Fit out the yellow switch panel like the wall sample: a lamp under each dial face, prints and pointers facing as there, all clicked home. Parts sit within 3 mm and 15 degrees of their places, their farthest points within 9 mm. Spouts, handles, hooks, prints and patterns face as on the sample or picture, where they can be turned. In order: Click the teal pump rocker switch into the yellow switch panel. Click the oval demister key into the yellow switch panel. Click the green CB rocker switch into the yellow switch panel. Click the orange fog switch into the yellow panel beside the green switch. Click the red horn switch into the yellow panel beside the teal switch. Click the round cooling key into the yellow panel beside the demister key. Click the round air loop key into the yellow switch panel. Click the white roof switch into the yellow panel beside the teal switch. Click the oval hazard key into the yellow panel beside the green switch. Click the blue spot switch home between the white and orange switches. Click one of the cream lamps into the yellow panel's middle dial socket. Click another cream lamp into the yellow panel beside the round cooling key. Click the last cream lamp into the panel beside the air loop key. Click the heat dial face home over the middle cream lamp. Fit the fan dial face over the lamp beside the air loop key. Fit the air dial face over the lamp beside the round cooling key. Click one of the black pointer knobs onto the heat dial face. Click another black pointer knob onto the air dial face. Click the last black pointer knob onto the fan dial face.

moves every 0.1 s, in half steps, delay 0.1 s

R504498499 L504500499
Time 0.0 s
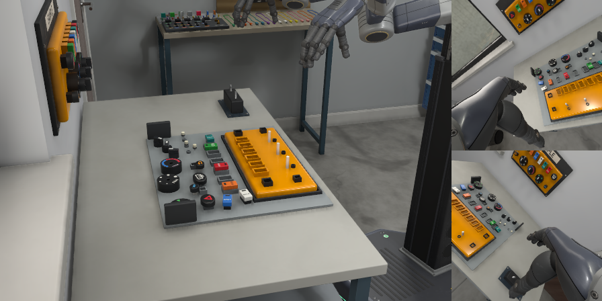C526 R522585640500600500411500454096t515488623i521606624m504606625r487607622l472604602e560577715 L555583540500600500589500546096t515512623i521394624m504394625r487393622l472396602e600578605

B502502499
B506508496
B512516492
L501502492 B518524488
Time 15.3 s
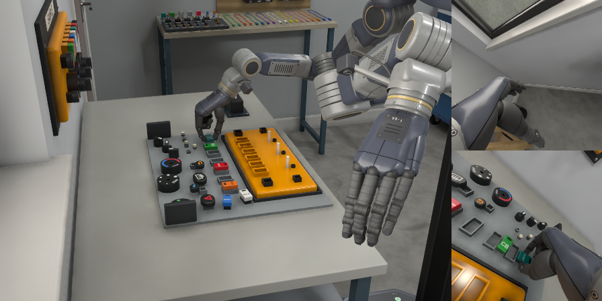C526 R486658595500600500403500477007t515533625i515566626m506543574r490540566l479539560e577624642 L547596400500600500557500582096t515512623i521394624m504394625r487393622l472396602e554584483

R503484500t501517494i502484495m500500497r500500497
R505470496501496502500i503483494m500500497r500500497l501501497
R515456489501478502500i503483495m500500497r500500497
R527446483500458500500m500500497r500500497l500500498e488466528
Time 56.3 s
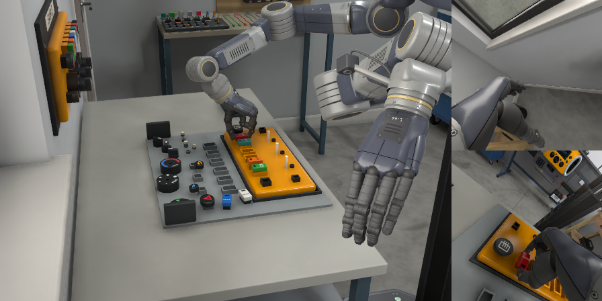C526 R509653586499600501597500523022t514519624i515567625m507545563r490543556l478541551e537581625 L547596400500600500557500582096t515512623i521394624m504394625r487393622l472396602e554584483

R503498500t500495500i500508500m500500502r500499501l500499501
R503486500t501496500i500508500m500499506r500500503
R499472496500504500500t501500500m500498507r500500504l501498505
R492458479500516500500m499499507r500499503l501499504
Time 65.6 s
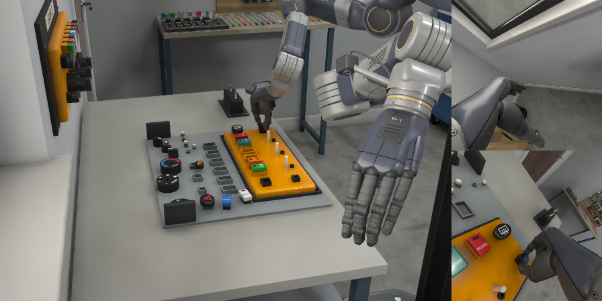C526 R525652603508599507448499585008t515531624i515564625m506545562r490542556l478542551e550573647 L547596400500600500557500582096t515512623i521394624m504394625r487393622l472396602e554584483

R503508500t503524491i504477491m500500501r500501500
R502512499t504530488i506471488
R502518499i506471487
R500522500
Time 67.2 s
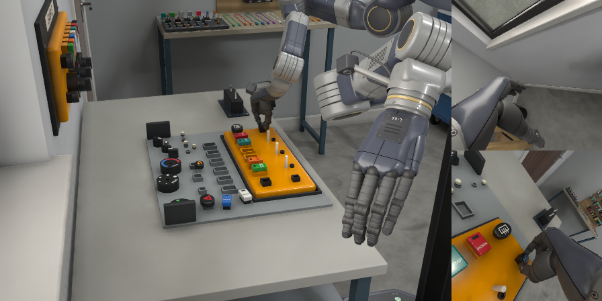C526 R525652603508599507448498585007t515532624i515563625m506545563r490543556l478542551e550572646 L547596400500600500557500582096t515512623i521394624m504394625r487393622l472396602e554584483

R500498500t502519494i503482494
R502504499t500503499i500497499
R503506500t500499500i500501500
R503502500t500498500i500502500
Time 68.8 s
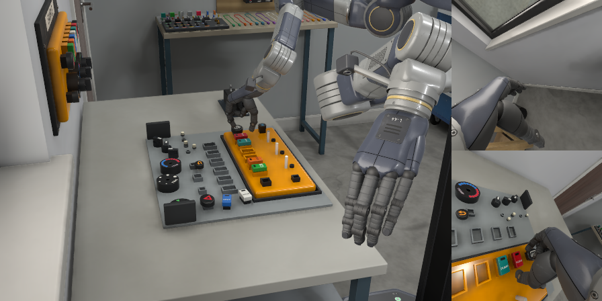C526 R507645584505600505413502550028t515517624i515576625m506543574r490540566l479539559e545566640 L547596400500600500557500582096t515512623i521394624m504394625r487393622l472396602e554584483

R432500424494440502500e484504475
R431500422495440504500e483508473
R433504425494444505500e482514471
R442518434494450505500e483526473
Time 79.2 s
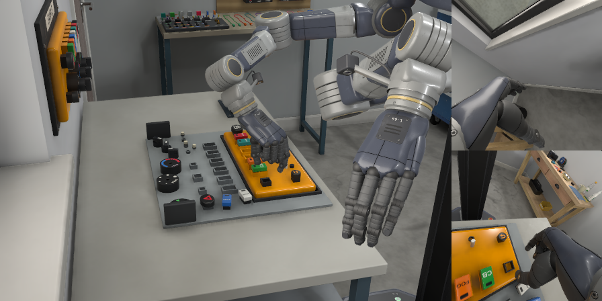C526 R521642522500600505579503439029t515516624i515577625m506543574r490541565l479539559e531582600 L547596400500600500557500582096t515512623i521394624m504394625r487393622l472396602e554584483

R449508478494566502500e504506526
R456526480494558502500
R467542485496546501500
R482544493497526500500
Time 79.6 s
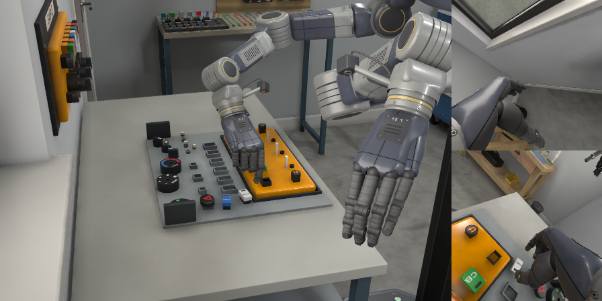C526 R511647517500600501543501409029t515516624i515577625m506543574r490540566l479539559e532584606 L547596400500600500557500582096t515512623i521394624m504394625r487393622l472396602e554584483

R497534500498508501500
R503518500
hold
hold
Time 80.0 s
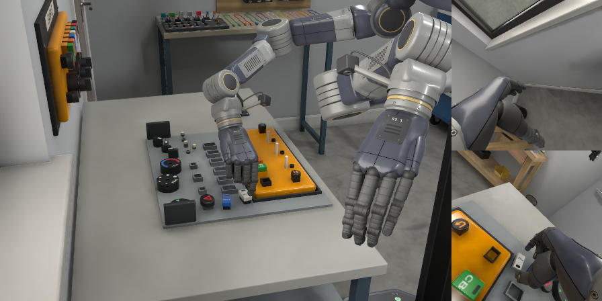C526 R509653516500600500535500406029t515516624i515577625m506543574r490540566l479539559e533588606 L547596400500600500557500582096t515512623i521394624m504394625r487393622l472396602e554584483

hold
R501510502
R501520502
R502522503e502506496
R502520503
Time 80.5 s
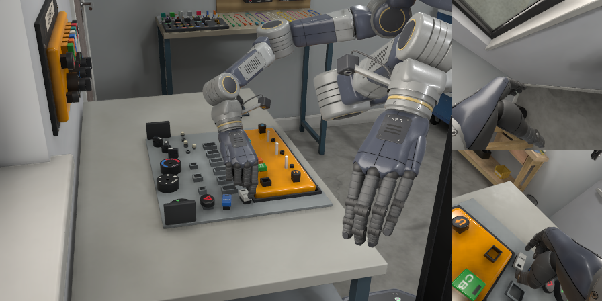C526 R509655516500600500536500407029t515516624i515577625m506543574r490540566l479539559e533590605 L547596400500600500557500582096t515512623i521394624m504394625r487393622l472396602e554584483

R501510502
hold
hold
Rt500504500i500496500
Rt500505500i500495500
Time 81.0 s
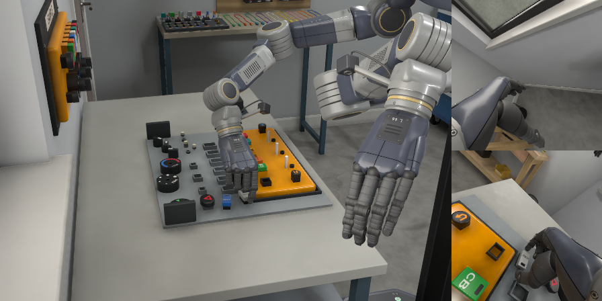C526 R509658516500600500536500407029t515516624i515577625m506543574r490540566l479539559e533590605 L547596400500600500557500582096t515512623i521394624m504394625r487393622l472396602e554584483

R501500502t500505500i500495500
Rt500504500i500495500
Rt500504500i500495500
R503498500t499500500i500498500
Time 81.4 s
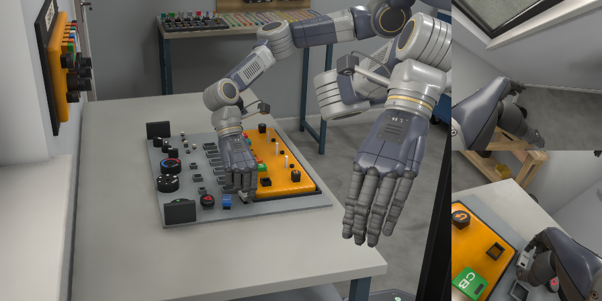C526 R509658516500600500536500407021t515522624i515571626m506543574r490540566l479539559e533591605 L547596400500600500557500582096t515512623i521394624m504394625r487393622l472396602e554584483

Rt500505499i500494499r500500499
Rt501512498i501488497m500500497r500500497l500500498
R501496502t502517496i502483495
R502486503m500500497r500500497l501500497
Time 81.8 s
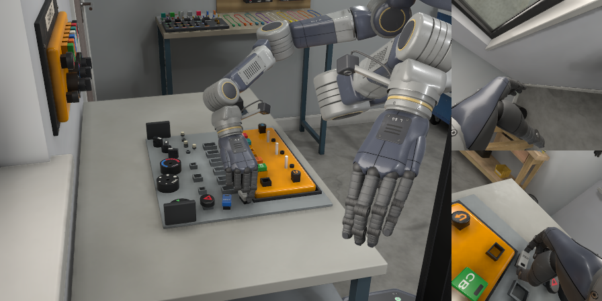C526 R509658516500600500536500407019t515523624i515569625m506543572r490540564l478539558e533591605 L547596400500600500557500582096t515512623i521394624m504394625r487393622l472396602e554584483

R502472506500498500500t501518496i502483496m500500497r500500497
R504452519498486501500m500500497r500500497l501501498
R504438536498472501500m500500497r500500497l500501498
R505446561500454500500e495472511
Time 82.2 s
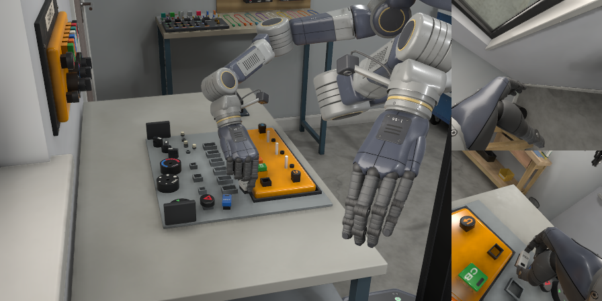C526 R509650519500600499543500410018t515523624i515569625m506544568r490540561l479540555e533588607 L547596400500600500557500582096t515512623i521394624m504394625r487393622l472396602e554584483

R507464577502438499500m500500497r500501497l500500498
R507480584502432499500
R507490587500432500500i503483495m500500497r500501498l500501498
R507496587500432500500e499488498
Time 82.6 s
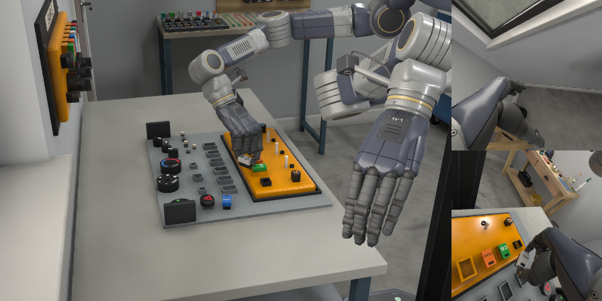C526 R510643535500600499579500438018t515523624i515569625m506544565r490541558l478540553e532584609 L547596400500600500557500582096t515512623i521394624m504394625r487393622l472396602e554584483

R507500587503432500500e498484497
R508502586503430500500m500501499r500501499l500501499e500482503
R508502586503432500500e499488506
R507506581503436500500e503492510
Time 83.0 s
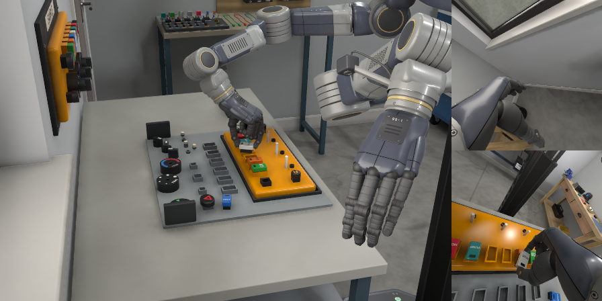C526 R511643554499600499599501486018t515523624i516569625m506544563r490542557l478542551e532581611 L547596400500600500557500582096t515512623i521394624m504394625r487393622l472396602e554584483

R506516570502444499500m500501500r500501499e503494510
R506524545502464499500e502500506
R504524522500484500500
R500514507500494500500
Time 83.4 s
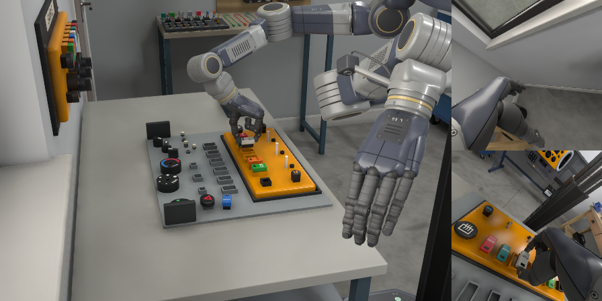C526 R512647567500600499598500520019t515523624i516569625m506545563r490542556l478542551e533580615 L547596400500600500557500582096t515512623i521394624m504394625r487393622l472396602e554584483

hold
hold
hold
hold
R506502501502502499500
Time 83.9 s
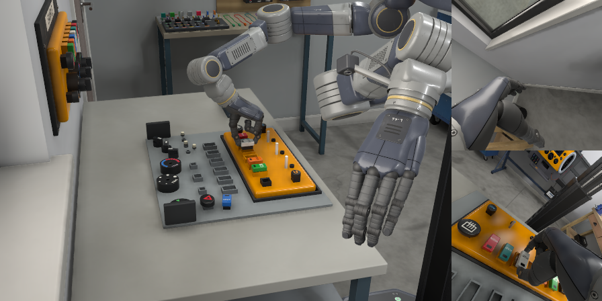C526 R512648567500600500598500522019t515523624i516569625m506545563r490542556l478542551e533580614 L547596400500600500557500582096t515512623i521394624m504394625r487393622l472396602e554584483

R507506502
R506508501
R503508500
R503508500
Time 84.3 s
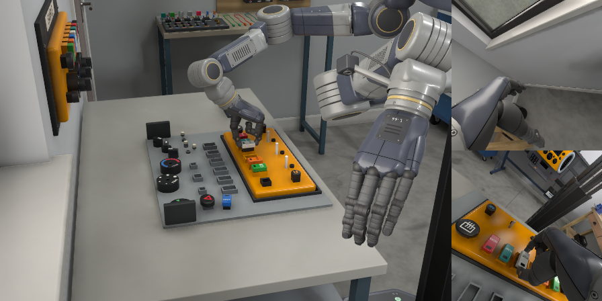C526 R513650567501600500598499521019t515523624i516569625m506545563r490542556l478542551e533581614 L547596400500600500557500582096t515512623i521394624m504394625r487393622l472396602e554584483

R501508502
R503510500
R503510500t503518496
hold
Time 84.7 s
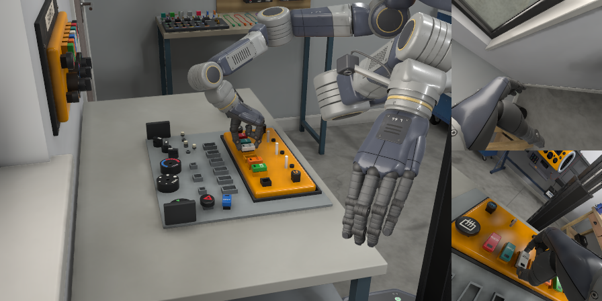C526 R512652567500600500598499521019t515523624i516568625m506545563r490542556l478542551e533583614 L547596400500600500557500582096t515512623i521394624m504394625r487393622l472396602e554584483

hold
R501504502t502522494i502481494
R501510502t503530490i504472490
R503518500t503531489i504471489
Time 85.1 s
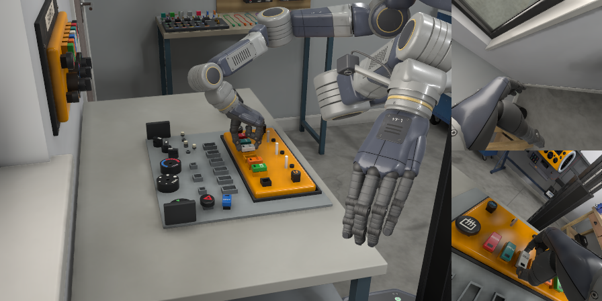C526 R512652567500600500598500521019t516523624i516568625m506545563r490542556l478542551e533583614 L547596400500600500557500582096t515512623i521394624m504394625r487393622l472396602e554584483

R502526503
R502534503t502530490i503470489
R501540502
R501540502
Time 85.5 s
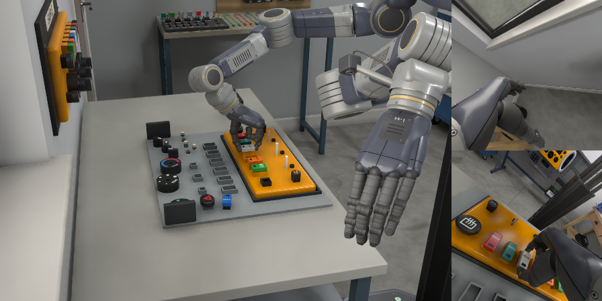C526 R513653567500600500598500521018t515523624i515568625m506545563r490542556l478542551e533584613 L548596400500600500557500582096t515512623i521394624m504394625r487393622l472396602e554584483

hold
R501538502502500499500
hold
R501534502
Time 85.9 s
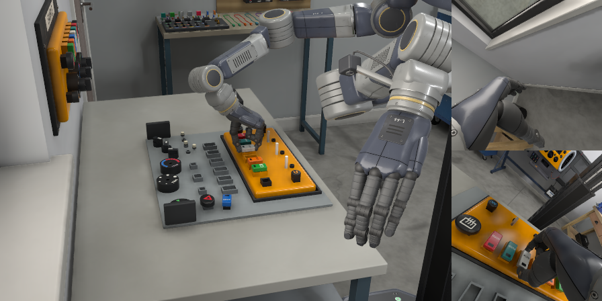C526 R513653567500600501598500521018t515523624i516568625m506545563r490542556l478542551e533584613 L548596400500600500557500582096t515512623i521394624m504394625r487393622l472396602e554584483

R501520502e499500496
R501506502
R501498502
R504494502
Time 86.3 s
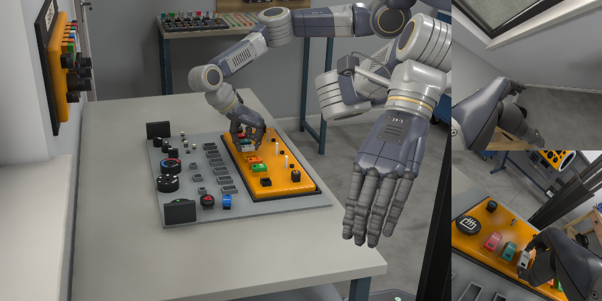C526 R512653567500600501598499521018t515524624i516568625m506545563r490542556l478542551e533583613 L547596400500600500557500582096t515512623i521394624m504394625r487393622l472396602e554584483

R504494502
hold
hold
hold
